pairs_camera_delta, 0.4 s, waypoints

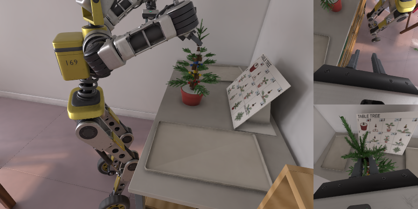R 210 -312 903, 76 43 49, 20 56 -81, 18. L -49 -527 1252, -7 99 8, -99 -8 9, 36. Base. Camera 1376, 1 -83 -56

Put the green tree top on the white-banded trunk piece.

R: position x=+0 y=+8 z=+5 rotation rx=+0.1 ry=+0.4 rz=+0.2 grip=-18 | L: position x=+0 y=+0 z=+0 rotation rx=+0.0 ry=-0.1 rz=-0.2 | base forward=+0 left=+0 turn_left=+0.0
